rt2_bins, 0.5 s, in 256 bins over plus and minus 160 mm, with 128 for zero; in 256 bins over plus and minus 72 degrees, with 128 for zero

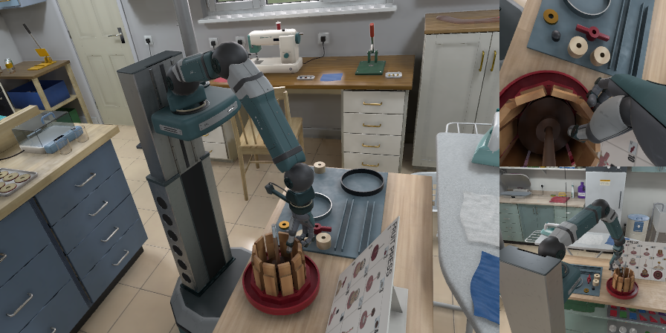R 578 -190 918, -11 -59 -80, 15 78 -60, 20, tips 15 34 126, 23 68 91, 5 69 98. Base. Camera 1039 -834 1699, -57 63 -53, 79 59 -14

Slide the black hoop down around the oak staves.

0 130 133 158 128 128 130 203 128 128 128 128 128 128 128 128 128 128 128 128
